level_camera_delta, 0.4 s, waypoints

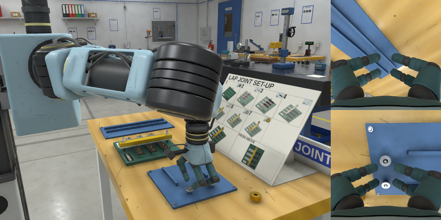R 76 399 625, 0 100 0, -40 0 92, 26, tips 19 -21 108, 19 21 108, -19 21 108, -19 -21 109. L -110 338 1237, 0 100 0, 31 0 95, 19, tips 19 18 109, 19 -17 109, -19 -17 109, -19 17 109. Base. Camera 425, -1 28 96, 100 2 0

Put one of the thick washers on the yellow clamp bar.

R498509499500500500498t500502501i500498501m500498501r500503500 L500500500500500500501t500499500i500500500m500500500r500500500 B500500500
